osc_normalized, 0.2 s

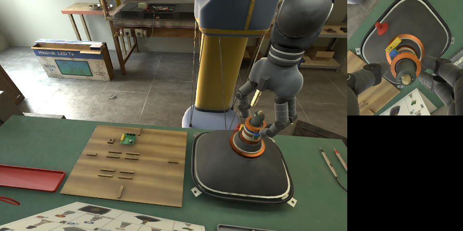R 843 -30 269, 0 2 -100, 75 66 1, 52, tips 0 -38 177, 15 36 178, -15 36 178. Base. Camera 1207 -216 625, -71 -9 -70, -11 99 -1

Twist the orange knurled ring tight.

[0.004, 0.004, -0.002, 0.005, -0.005, 0.573, 0.31, 0.000, 0.000, 0.000, 0.000, 0.000, 0.000, 0.000, 0.000, 0.000, 0.000, 0.000, 0.000]
